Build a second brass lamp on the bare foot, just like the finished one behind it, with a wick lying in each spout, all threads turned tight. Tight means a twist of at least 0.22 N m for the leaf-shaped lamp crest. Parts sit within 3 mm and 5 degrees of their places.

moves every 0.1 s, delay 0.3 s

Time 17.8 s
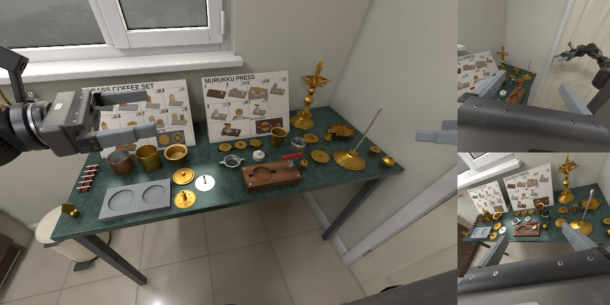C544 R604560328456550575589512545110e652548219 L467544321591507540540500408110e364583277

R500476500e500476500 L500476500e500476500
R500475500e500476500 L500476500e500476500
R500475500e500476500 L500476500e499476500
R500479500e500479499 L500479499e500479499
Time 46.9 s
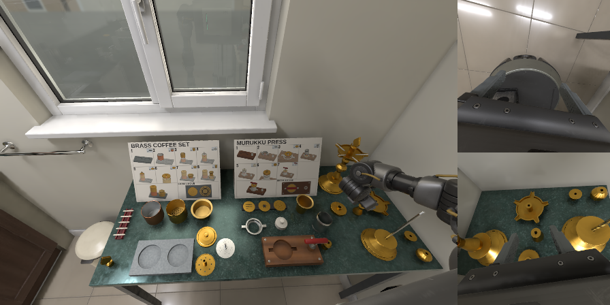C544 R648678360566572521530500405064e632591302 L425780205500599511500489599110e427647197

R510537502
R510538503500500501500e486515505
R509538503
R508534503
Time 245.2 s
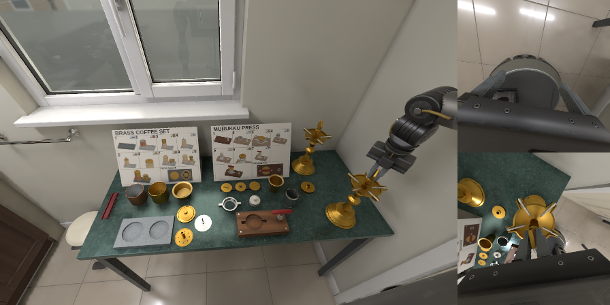C544 R632636357500600500558500419011e642549300 L426780205500599511500489599110e427647198

R501499500500558500500
R501499499500559500497
R500500499500558500500e500501500
R500500500500549500496
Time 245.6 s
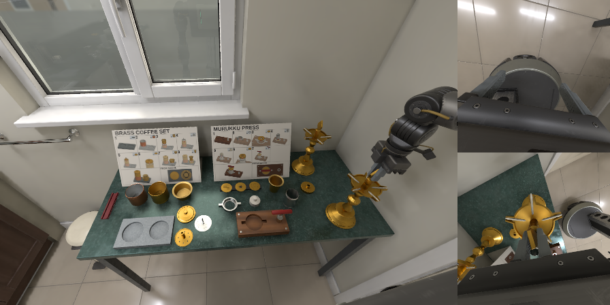C544 R632636357501600500471500404015e642550300 L426780205500599511500489599110e427647198

R499500500500537500500e499495501
R499499500500521500500
R500499500500508500500
hold
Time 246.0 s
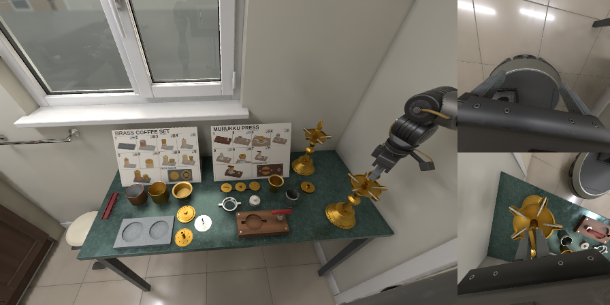C544 R632636357501600500417500444011e642551301 L426780205500599511500489599110e427647198

hold
R500500500500492500533
R500500500500483500500
R500500500500472500500
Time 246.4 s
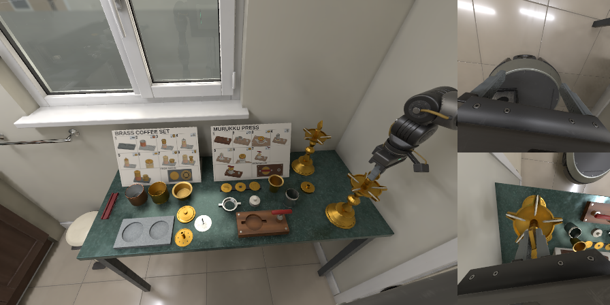C544 R632636357500600499408500460011e641550301 L426780205500599511500489599110e427648199

R500499500500463500500
R500500500500453500500
R500500500500445500500e499495500
R500500500500443500500
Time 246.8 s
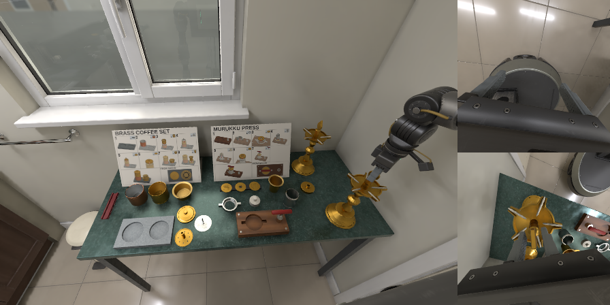C544 R632636357500600499423500436038e641550301 L426780205500599511500489599110e427648199

R499499500500442500500
R499500500500442500500
R500500500500441500500e499496501
R500500500500442500500
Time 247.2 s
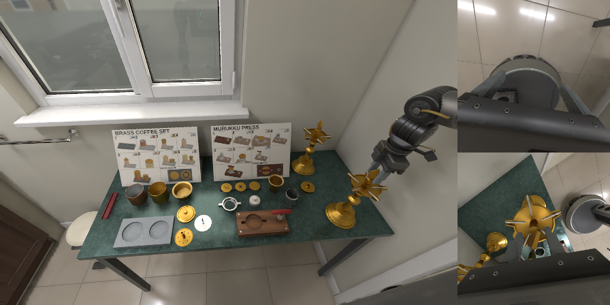C544 R632635357501600500488500401044e641548301 L426780205500599511500489599110e427647198

R500500500500442500500
R500500500500441500500
R500500500500441500500e499493500
R499500500500442500500
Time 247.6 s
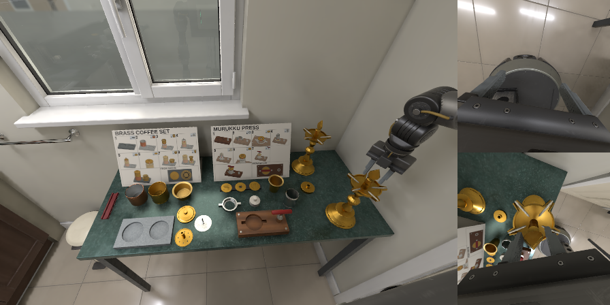C544 R632636357500600500565500424044e641547301 L426780205500599511500489599110e427648198

R499499500500444500500e500500500
R500500500500452500500
R501500500500464500500
R500500500500479500500
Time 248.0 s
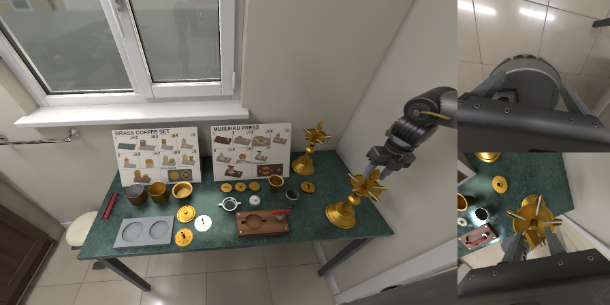C544 R631636357500600500600500497044e641545301 L426780205500599511500489599110e427647198

R499500500500492500500
hold
R500499500
hold
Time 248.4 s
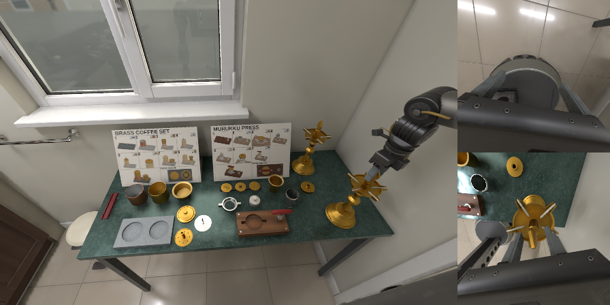C544 R631636357500600500592500540044e641546301 L426780205500599511500489599110e427647198

R500500500500501500469
R500500500
R500500500500505500500
R500499500500511500500
R500500500500521500500
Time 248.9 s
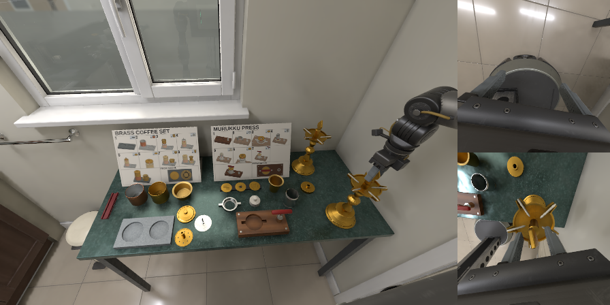C544 R632636357500600500592500539040e641546301 L426780205500599511500489599110e427647198

R500500500500532500500
R500500500500542500500
R500500500500551500500
R500500500500556500500e500501500
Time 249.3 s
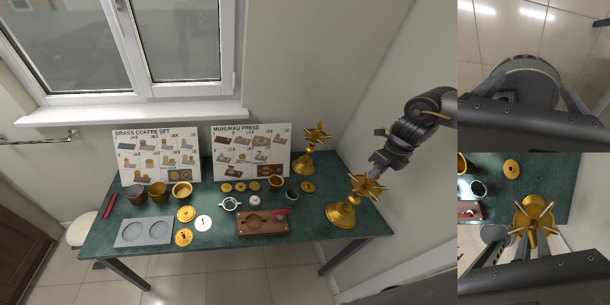C544 R632636357500600500597500525013e641546301 L426780205500599511500489599110e427647198

R500500500500559500500
R500500500500559500500
R500500500500559500500
R501500500500559500500
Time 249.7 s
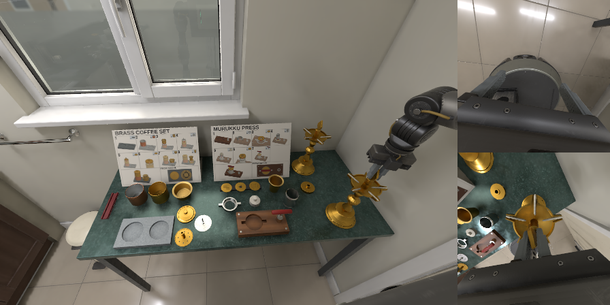C544 R631636357500600500587500450013e641548301 L426780205500599511500489599110e427647198

R501500500500559500500e500501500
R500500500500559500500
R500500500500559500500
R500500500500558500500
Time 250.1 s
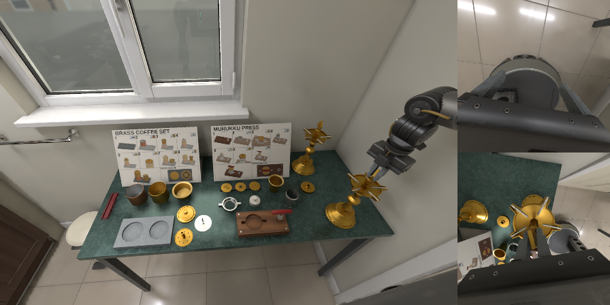C544 R632636357500600500521500402013e642549300 L426780205500599511500489599110e427647198

R500500500500559500500
R500500500500553500500
R500500500500543500500e499499501
R500500500500528500500
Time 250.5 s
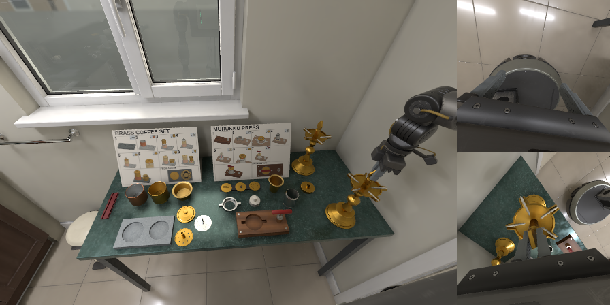C544 R632636357500600500451500413013e642550300 L426780205500599511500489599110e427647198

R500500500500513500500
hold
hold
hold
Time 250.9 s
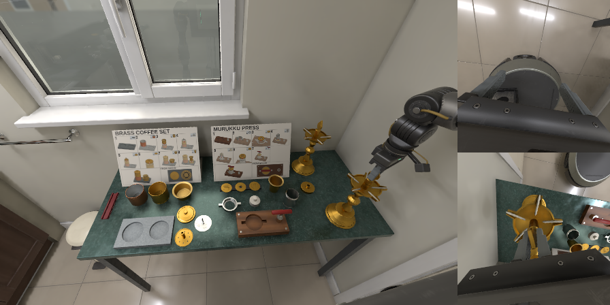C544 R632636357500600500410500457013e642551301 L426780205500599511500489599110e427648199

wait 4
R501500500500492500531
R501500500500483500500
R500500500500472500500
R500500500500463500500
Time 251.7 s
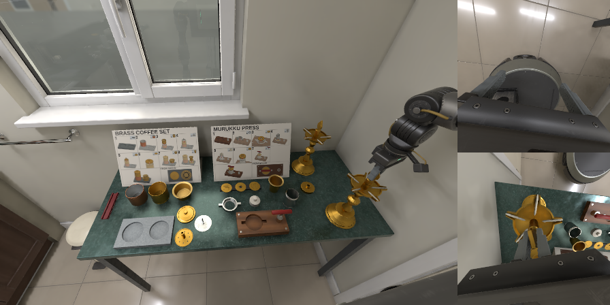C544 R632636357500600500409500459013e642551301 L426780205500599511500489599110e427648199

R500500500500454500500
R500500500500446500500
R499499500500443500500e499493500
R499499500500441499500
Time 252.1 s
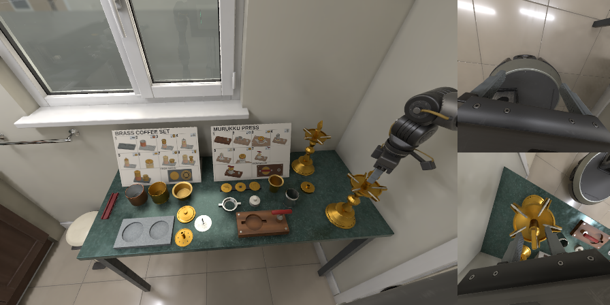C544 R632636357500600500435500424044e642551301 L426780205500599511500489599110e427648199

R500499500500441499500
R500500500500441500500
R500500500500442500500
R500501500500442500500
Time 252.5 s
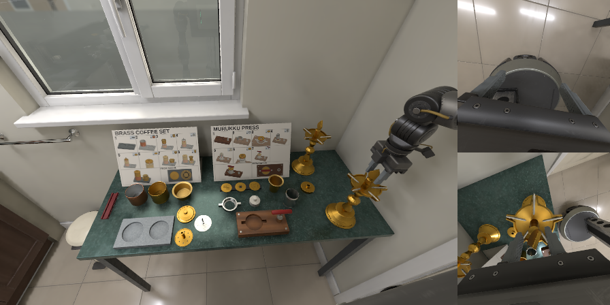C544 R632636357501600500509500400044e641549301 L426780205500599511500489599110e427647198

R500500500500442500500e500495499
R500500500500442500500
R499499500500441500500
R499500500500443500500
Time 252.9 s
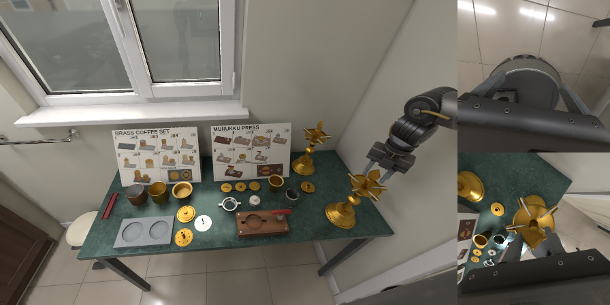C544 R632636357500600500579500439044e641549301 L426780205500599511500489599110e427647198

R500500500500451500500
R500500500500463500500e498495502
R500499500500480500500
R500499500500493500500
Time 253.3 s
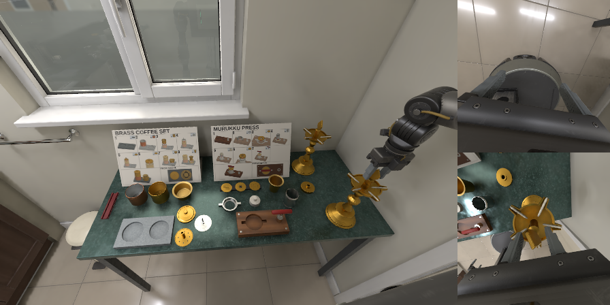C544 R632636357500600501599500515044e641547301 L426780205500599511500489599110e427647198

R500500500500499500500
hold
hold
R500500500500501500469
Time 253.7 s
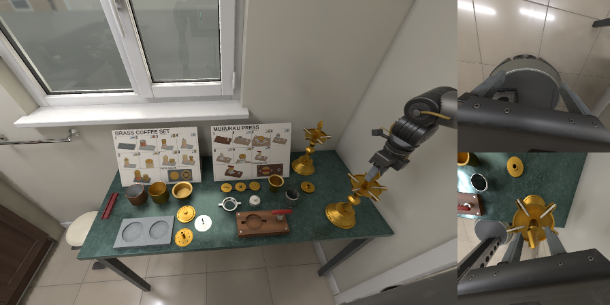C544 R632636357500600500592500540044e641546301 L426780205500599511500489599110e427647198

R500500500500503500500
R500500500500509500500
R500499500500516500500
R500500500500526500500
R501500500500536500500
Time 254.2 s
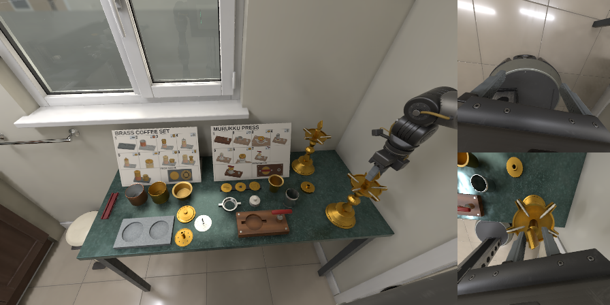C544 R632636358500600500593500537026e641546301 L426780205500599511500489599110e427647198

R501500500500547500500
R501500500500554500497
R501500500500558500500
R501500500500560500496e500501500
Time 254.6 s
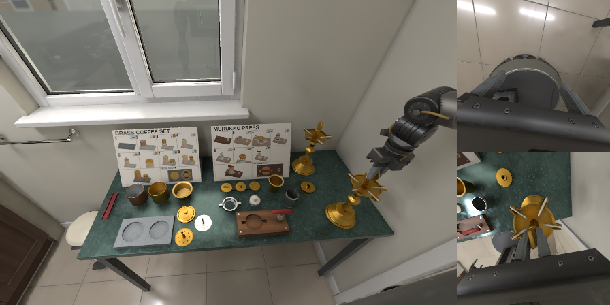C544 R632636358500600500600500497014e641547301 L426780205500599511500489599110e427647198

R501500499500559500500
R500500499500559500504
R500500499500558500500
R500500500500559500500
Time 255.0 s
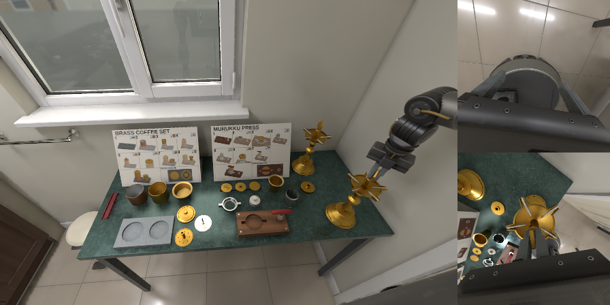C544 R632636358500600500566500425010e641548301 L426780205500599511500489599110e427648198

R500500500500559500500e499501501
R500500500500559500500
R500500500500558500497
R500500500500558500500
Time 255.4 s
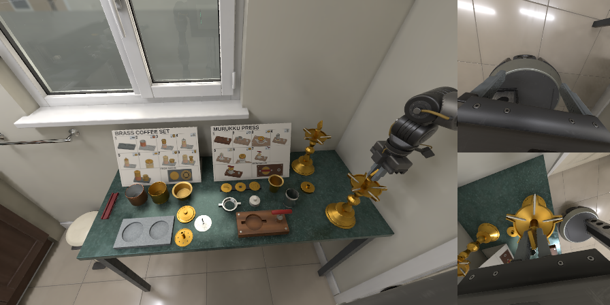C544 R632636358500600500490500401014e642550300 L426780205500599511500489599110e427648199

R500500500500549500493
R500500500500536500500
R500500501500520500505
R500500501500508500500
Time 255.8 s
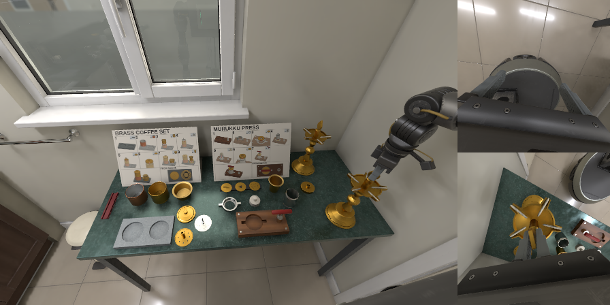C544 R632636357500600500421500439008e642551301 L426780205500599511500489599110e427647198

hold
R500500500
hold
hold
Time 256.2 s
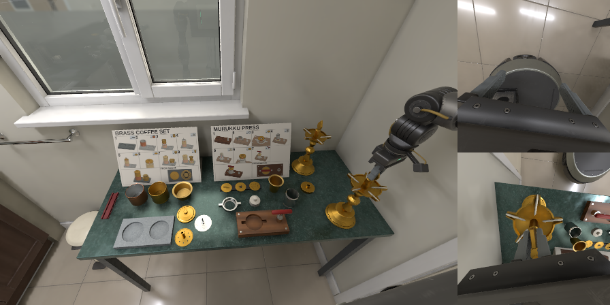C544 R632636358500600500408500461013e642552301 L426780205500599511500489599110e427647198

hold
hold
R500500500500492500531
R500500500500483500500e499494500
R500500500500472500500
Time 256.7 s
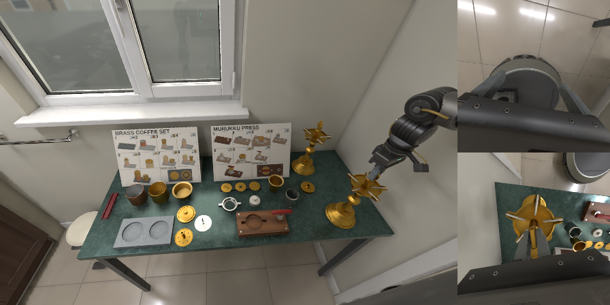C544 R632636357500600500408500460013e642552301 L426780205500599511500489599110e427647198

R500499500500463500500
R500499500500453500500
R500500500500446500500
R500500500500442500500
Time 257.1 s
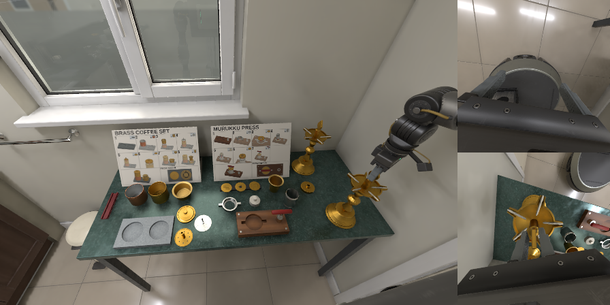C544 R632636357500600500419500442028e641550301 L426780205500599511500489599110e427647198

R500500500500442500500
R500500500500442500500e499496501
R500500500500442500500
R500499500500442500500
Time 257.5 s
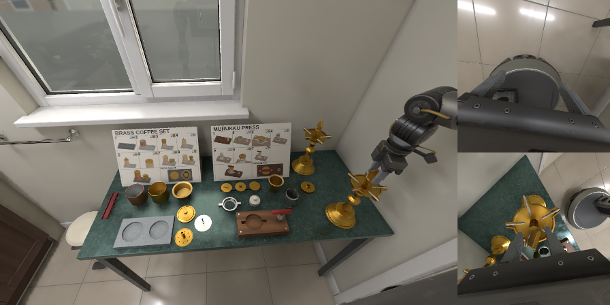C544 R632636357500600500478500402044e641550301 L426780205500599511500489599110e427647198

R500500500500442500500
R500500500500441500500e500494499
R500500500500441500500
R499499500500441500500
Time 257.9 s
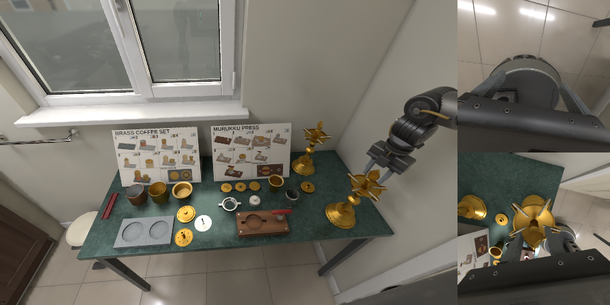C544 R632636357500600500557500418044e641549301 L426780205500599511500489599110e427647198

R499500500500444500500
R499500500500452500500
R500500500500463500500
R500499500500479500500
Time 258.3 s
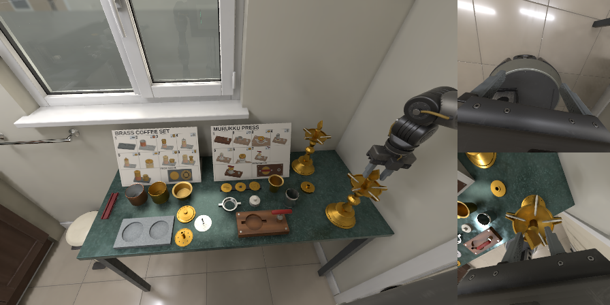C544 R632636357500600500599500487044e641547301 L426780205500599511500489599110e427647198

hold
hold
hold
R500500500500501500469
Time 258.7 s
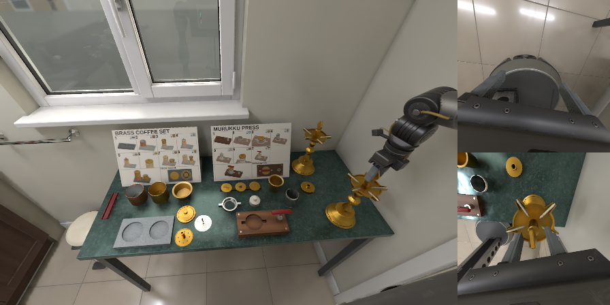C544 R632636357500600500592500539044e641547301 L426780205500599511500489599110e427647198

R500500500500503500500
R500500500500508500500
R500500500500515500500
R500500500500526500500e500500500
R500500500500536500500
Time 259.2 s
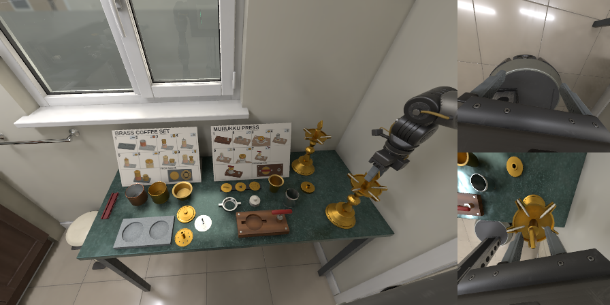C544 R632636357500600500592500538040e641547301 L426780205500599511500489599110e427647198

R500500500501547500500
R501500501501555500500
R501500501500559500500e500501500
R501500500500559500500
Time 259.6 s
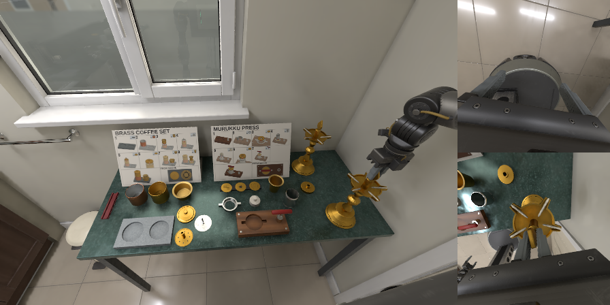C544 R632636357500600500600500505013e641547301 L426780205500599511500489599110e427647198

R500500500500558500500
R500500499500558500500
R500500499500559500500
R500500500500559500500e499501501
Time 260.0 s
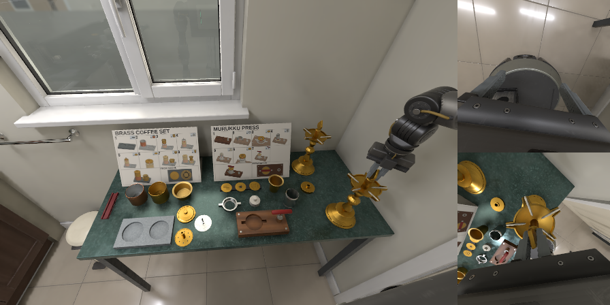C544 R632636358500600501567500425013e642549300 L426780205500599511500489599110e427647198

R500500500500559500500
R500500500500559500500
R500500500500559500500
R500500500500557500500
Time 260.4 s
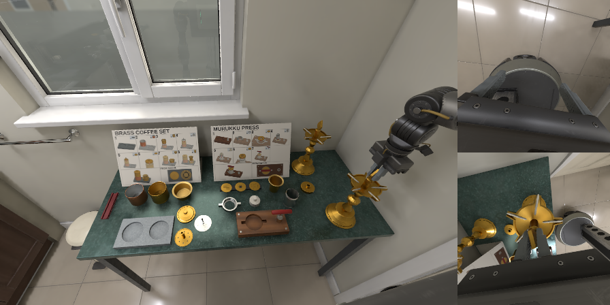C544 R632636357500600500501500400013e641550300 L426780205500599511500489599110e427647198

R500500500500549500500e500500500
R500500500500537500500
R500500500500520500500
R500500501500508500500
